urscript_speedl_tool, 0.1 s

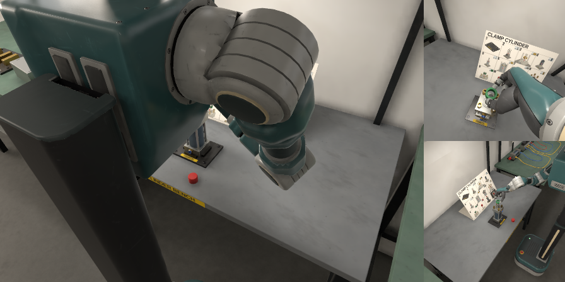R -93 517 790, -33 92 23, 58 0 81, 15, tips 16 27 124, 15 69 125, 7 45 63, -10 43 56, -22 41 51. Base. Camera 771, -4 67 74, 100 6 0

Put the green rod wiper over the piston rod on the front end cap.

speedl(in_tool([-0.018, 0.003, 0.015, 0.00, 0.00, 0.00]), a=5)
rq_move(255)
set_thumb([0.000, 0.000, 0.000])
set_index([0.000, 0.000, 0.000])
set_middle([0.000, 0.000, 0.000])
set_ring([0.000, 0.000, 0.000])
set_little([0.000, 0.000, 0.000])
set_base([0.000, 0.000, 0.00])
